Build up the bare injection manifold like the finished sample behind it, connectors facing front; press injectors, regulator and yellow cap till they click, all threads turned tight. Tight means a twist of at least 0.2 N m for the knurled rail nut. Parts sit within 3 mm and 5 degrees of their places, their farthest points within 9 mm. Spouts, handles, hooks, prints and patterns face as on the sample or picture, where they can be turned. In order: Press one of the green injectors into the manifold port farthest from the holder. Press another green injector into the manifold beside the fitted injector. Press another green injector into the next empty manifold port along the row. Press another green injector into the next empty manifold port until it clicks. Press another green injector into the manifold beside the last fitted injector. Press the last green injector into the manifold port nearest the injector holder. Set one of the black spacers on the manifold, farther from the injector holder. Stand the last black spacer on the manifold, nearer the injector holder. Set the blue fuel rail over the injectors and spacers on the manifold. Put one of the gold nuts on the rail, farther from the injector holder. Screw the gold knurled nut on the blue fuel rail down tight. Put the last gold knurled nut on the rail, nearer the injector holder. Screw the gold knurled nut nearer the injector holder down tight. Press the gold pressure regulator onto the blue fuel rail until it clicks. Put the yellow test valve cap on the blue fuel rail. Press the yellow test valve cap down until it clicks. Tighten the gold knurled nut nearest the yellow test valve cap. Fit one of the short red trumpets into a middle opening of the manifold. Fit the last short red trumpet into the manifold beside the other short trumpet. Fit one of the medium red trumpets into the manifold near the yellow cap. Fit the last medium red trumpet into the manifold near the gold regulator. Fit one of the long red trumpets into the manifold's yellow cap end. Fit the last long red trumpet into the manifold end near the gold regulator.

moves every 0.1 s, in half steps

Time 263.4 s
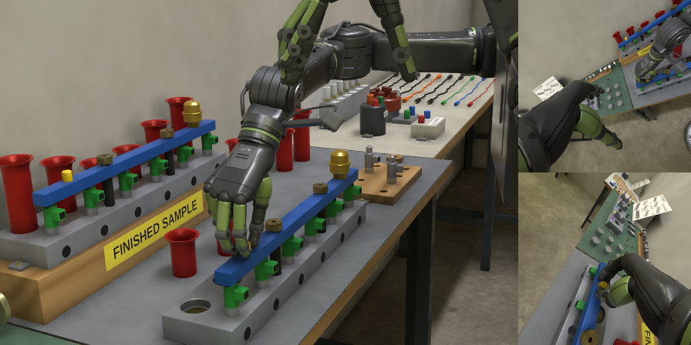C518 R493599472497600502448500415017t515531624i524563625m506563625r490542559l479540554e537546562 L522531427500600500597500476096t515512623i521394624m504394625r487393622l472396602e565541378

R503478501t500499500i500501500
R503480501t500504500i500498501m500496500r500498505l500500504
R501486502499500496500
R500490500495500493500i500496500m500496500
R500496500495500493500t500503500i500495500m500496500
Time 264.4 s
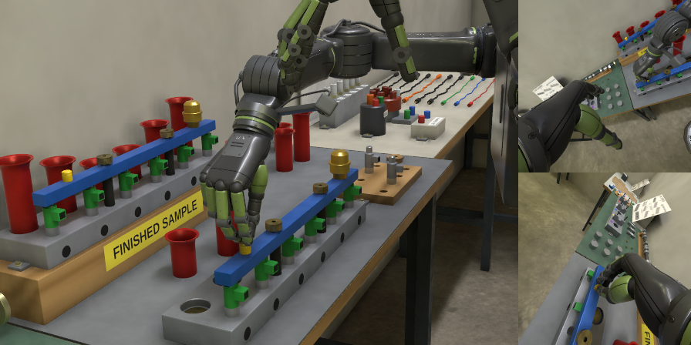C518 R493595471501600500448500415000t515538624i524553626m506552625r490540566l479539559e537546562 L523531427500600500597500476096t515512623i521394624m504394625r487393622l472396602e565541378

R501510502t500504500
R503514503t500504500
R503520503t500504499i499496499m500499500r500500499
R503526503t501506497i499495498m500498499r500500498l500500498
R503530503r500500497
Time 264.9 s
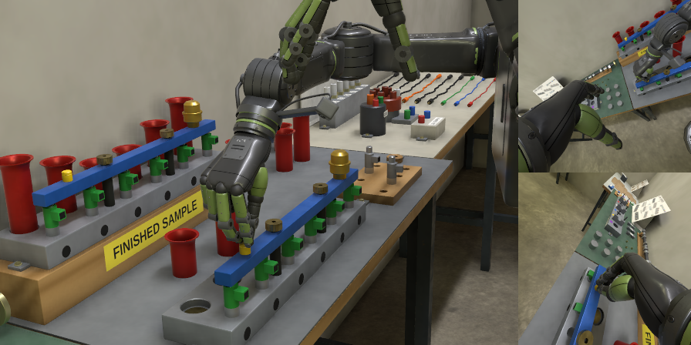C518 R493596471500600499448499415000t515540624i523549625m506548623r490540565l479539559e537547562 L523531427500600500597501476096t515512623i521394624m504394625r487393622l472396602e565541378

R501534504r500500497l501501498
R501536502t501508498l501501498
R499538503t501509498i499497499m500499501r500501498l500501498
Rt501510497i499496499r500501498l500500498
Rt501511496i499495498r500501497l500500498
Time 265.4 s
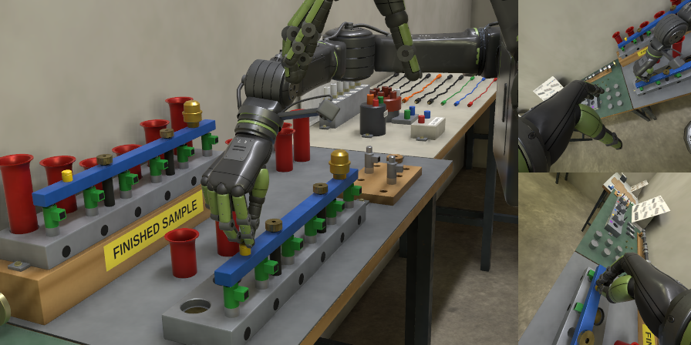C518 R493596471499600499447499415000t515540624i523549625m506547623r490541562l479540555e537547561 L524531427499600500597501476096t515512623i521394624m504394625r487393622l472396602e565542378

Rt501512496m499498500l500501498
Rt502513496i498495498m499497500r499501498l500501498
Rt502515495i498495498m500497499r499501498
R500532504
R500522504t503516494i499494497m500496499r500501498l500501498
R499512503
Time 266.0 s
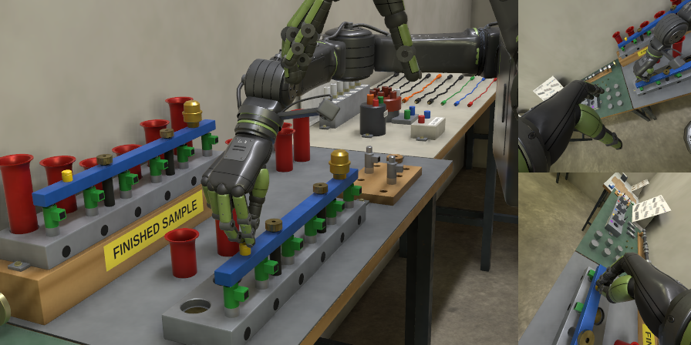C518 R493596471500600500448500415000t515541624i523548625m506547623r490542558l478541552e537547561 L523531427499600500597501476096t515512623i521394624m504394625r487393622l472396602e565542378

R501500502r500501498
R501488504t502516494e500486500
R501476502
R501472504t501512496i498496498m499497498
R505474502t501513495i498495498m499496498
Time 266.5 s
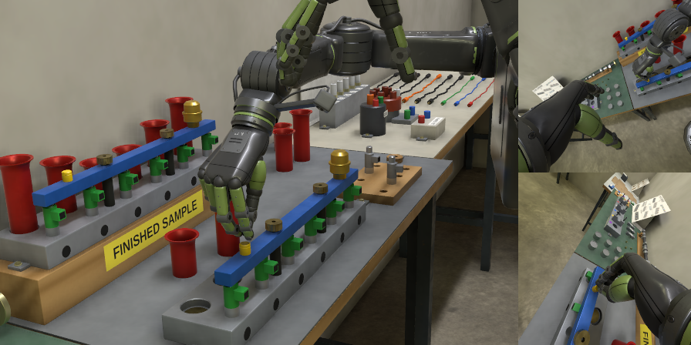C518 R492592471501600500448500415000t515542623i524548625m506548624r490543556l478542551e537544562 L522531427500600500597500476096t515512623i521394624m504394625r487393622l472396602e565541378

R505484502t501514495i497494498
R503490501t502514494i497493497m500495497
Rm500495497
hold
Rt501511496i499494498m500497499r500501499l500500499
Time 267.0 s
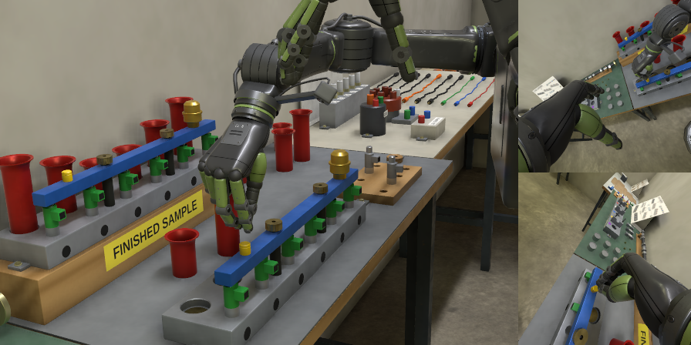C518 R493590471501600500448500415000t515543623i523549625m505548623r490543556l478542551e537543562 L522531427500600500597500476096t515512623i521394624m504394625r487393622l472396602e565541378

Rt500501500i500499500m500501501r500501498l500501499
Rt500500499i500500499m500502501r500500499l501500500
R504496505t500496500i501505500m500507501r500499502l501499502
R506496510t500487500i501515501m501516501r500499504l502497504
R514490525500498500500t500482501i502520501m501520501r500497507l501497509
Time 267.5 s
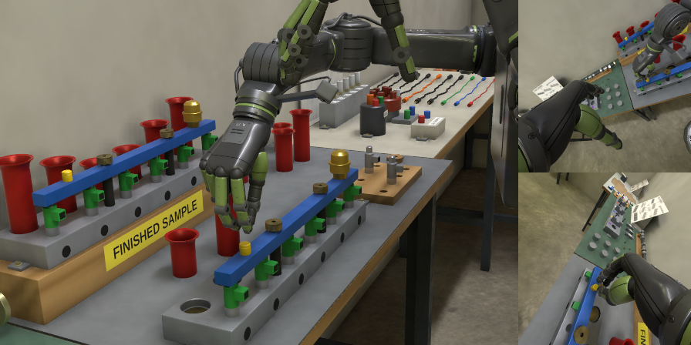C518 R493590473501600500448500415011t515533624i525559626m506560625r490542558l479540553e537543563 L522531427500600500597500476096t515512623i521394624m504394625r487393622l472396602e565541378

R524486540500496500500i500516500m501515500r500498508
R532480560500494500500i499508500
R540480575500490500500r500500502
R539490571500490500500i499501500r500500502e518492573
R532504558502492499500r500500501e516498556
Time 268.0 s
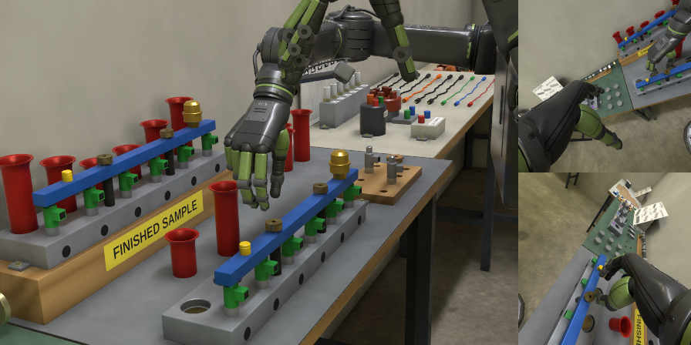C518 R502587489500600500454500411034t515522624i524571626m507571625r490540566l479539560e540541580 L523531427500600500597500476096t515512623i521394624m504394625r487393622l472396602e565542378

R520516535
R510522515
R504520505
R503508501
hold
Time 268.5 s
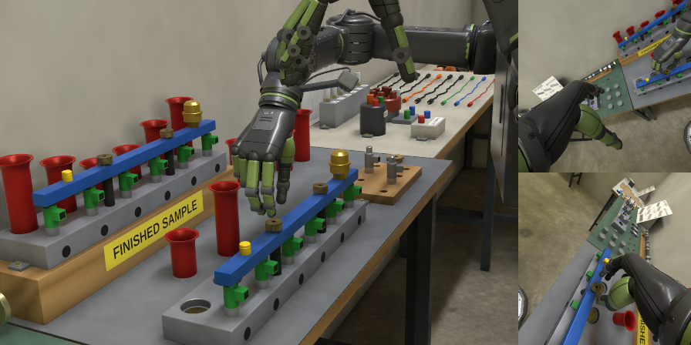C518 R503591492501600501455501411034t515522624i524572626m507571625r490540566l479539560e542544585 L522531427500600500597500476096t515512623i521394624m504394625r487393622l472396602e565541378

hold
hold
hold
R503502501
R503510501
R503526501498498501500
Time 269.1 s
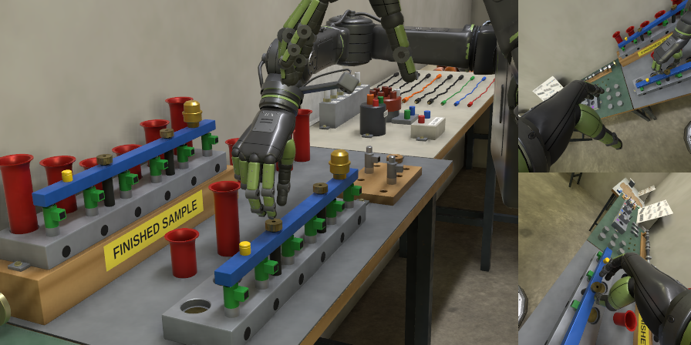C518 R503592492501600501455501411034t515522624i524572626m507571625r490540566l479539560e542544585 L523531427500600500597500476096t515512623i521394624m504394625r487393622l472396602e565541378

R500536500t500505500i500494499m500495500
R501530502
R503516501t500504500i500495500m500495500
Rt500504500i500496500m500495500
Ri500496500m500495500
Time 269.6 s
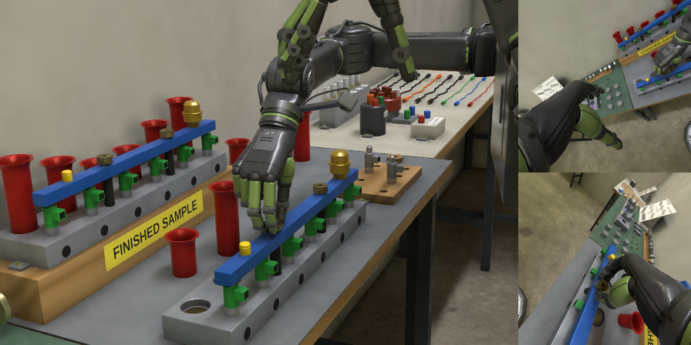C518 R503598492500600500456500410022t515528624i524565625m507565625r490540566l479539560e541548585 L522531427500600500597500476096t515512623i521394624m504394625r487393622l472396602e565541378

R503498501t500499500i500495500m499500500
Rt500505499i500498500m499497499
Rt502520494i499493497m499491496r500500498l500500498
Rt503527491i498489496m500487495r500500497
Rr500500497l501500497
Rt502524491i498488496m500488495r500500497
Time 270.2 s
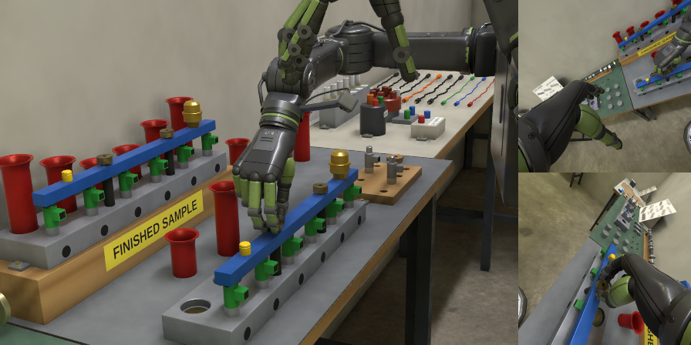C518 R503599492500600500455500410017t516530624i524563625m506563625r490540563l479539557e541548585 L523531427500600500597500476096t515512623i521394624m504394625r487393622l472396602e565541378

R503498501500502500500r500500497l501501497
R503498501500510500500r500500497
R503496501500520500500r500500497l500500498
R503496501500530500500r500501497l500500498
R503498501500538500500
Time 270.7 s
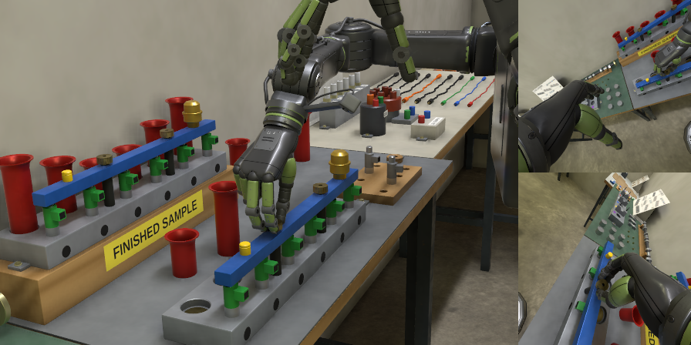C518 R503599492501600500444500417017t514531624i524562625m506563625r490540559l479540554e542547585 L522531427500600500597500476096t515512623i521394624m504394625r487393622l472396602e565541378

R503498501500542500500m499487495l500501498
R503496501501542502500t506527490i497488496m499485494r499501498e496480484
R501498502501542502500t508530487i497486495m499483492
R501498504500542500500t511533485i497485494m499481491r500501499l500501499
R501496504500532500500r500502499
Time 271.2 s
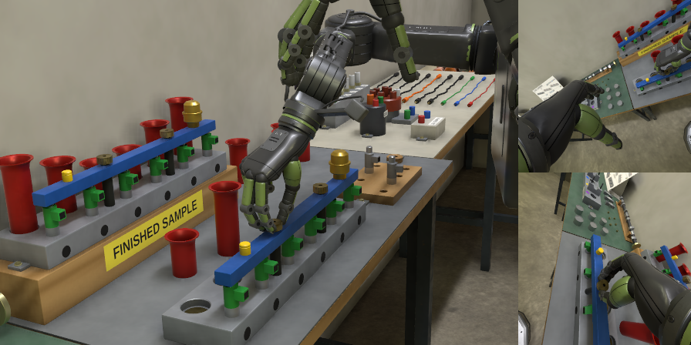C518 R503599492500600500417500444016t508532623i524560625m507564625r490542556l478541551e541543582 L523531427500600500597500476096t515512623i521394624m504394625r487393622l472396602e565541378

R500496504500522500500t514533485
R500496504500518500500
R501496504500516500500
R503498501500498500500t515533485
hold
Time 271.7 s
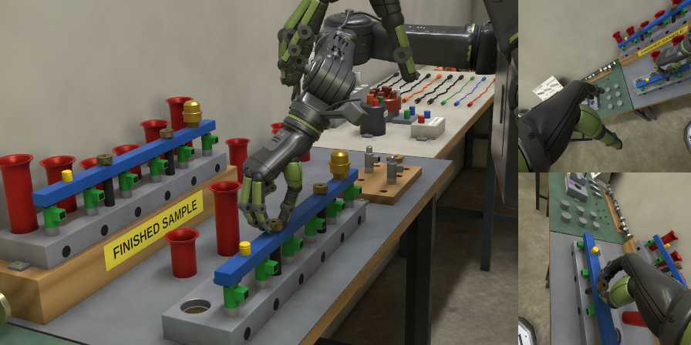C518 R503599492500600500411500454015t509531623i524560624m507564625r490543556l478541551e540543580 L523531427500600500597500476096t515512623i521394624m504394625r487393622l472396602e565541378

Rt516534484m498480490
hold
hold
R503496501t513528489i497487495m502486493
Rt505511497i498495498m501495498
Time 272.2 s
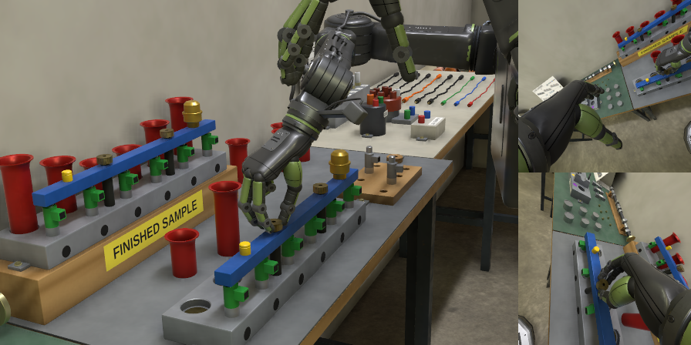C518 R503599492500600500412500452015t511532623i525561625m503562624r490543556l478541551e540543580 L523531427500600500597500476096t515512623i521394624m504394625r487393622l472396602e565541378

R502494499t499499500i499500500m501502501
Rt499497500i500502500m500504500
Rt500496500i500504500m500505500
Rt503492500i500509500m501509500r500499502l501498502
Rt505492500i499507500m502506500r500498506l501498505
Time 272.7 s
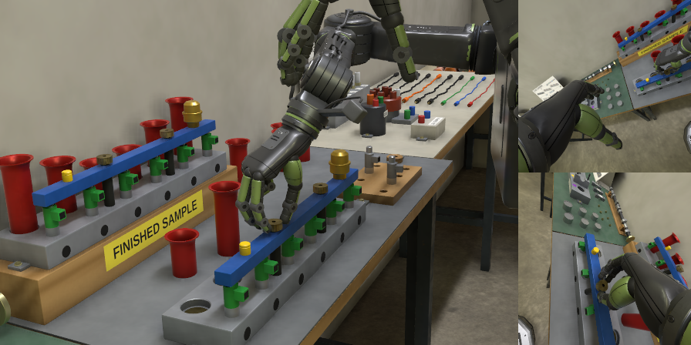C518 R503598492500600500412500452027t510526624i525567625m504569625r490543556l478541551e540543580 L523531427500600500597500476096t515512623i521394624m504394625r487393622l472396602e565541378

Rt504496500m502502500r500498504l501498505
Rr500497504
Rr500498504l500500502
Rt501501500m501500500l500500502
R503494503t501501501
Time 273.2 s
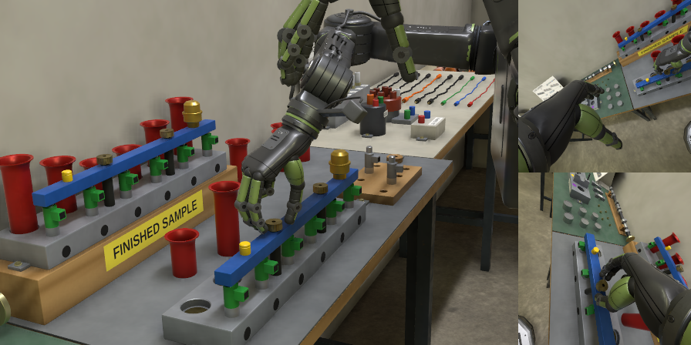C518 R503598492500600500412500452034t514522624i524571625m506571625r490539564l479539557e540543580 L522531427500600500597500476096t515512623i521394624m504394625r487393622l472396602e565541378

R501486504t501493501i500508500m500508500r500501501l500500502
R487474511t500482500i500518500m500518500r500501501
R468468523500498500500t500484500r500501501
R437478542500492500500r500500501
R409494559500488500500i500503500m500503500r500500501e507508523
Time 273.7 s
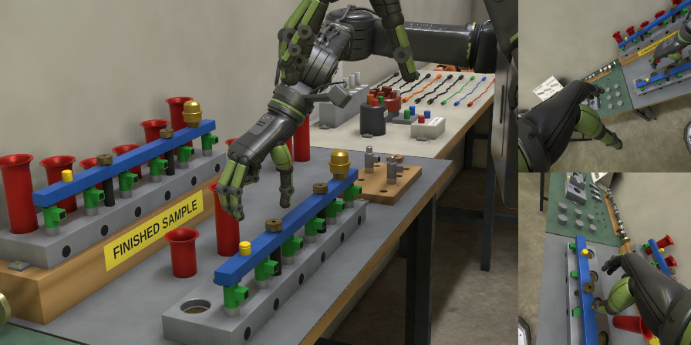C518 R498593495500600500413500451066t515506624i524588625m506588625r490540565l478539559e541541583 L523531427500600500597500476096t515512623i521394624m504394625r487393622l472396602e565541378

R394508570500484500500
R390518571500484500500
R399526566498486501500
R414532555499488503500
R444534537501492502500
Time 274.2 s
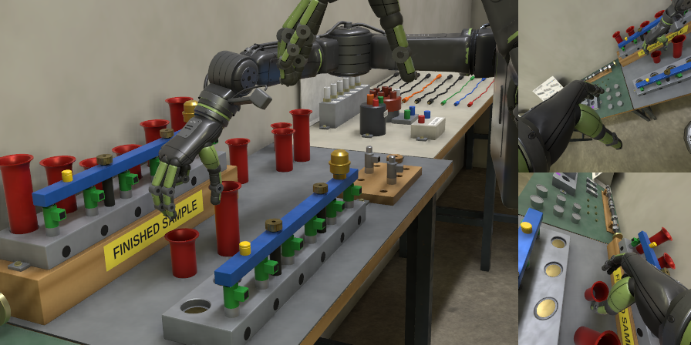C518 R468599513501600499420500439070t515504624i524590625m506589625r490540566l478539559e541550583 L522531427500600500597500476096t515512623i521394624m504394625r487393622l472396602e565542378

R472534522
R491522510
R498510505
hold
hold
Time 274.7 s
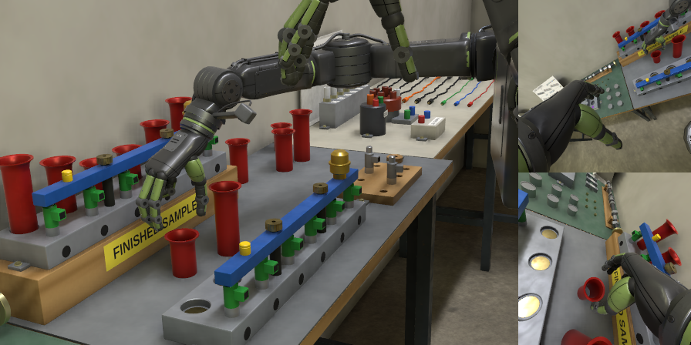C518 R464604516501600500421500438070t515504624i524590625m506589625r490540566l478539559e540554581 L523531427500600500597500476096t515512623i521394624m504394625r487393622l472396602e565542378

hold
R504502500
R503510501
R503528501e500510496
R503544501501500502500e500520494
R502550499e502526493
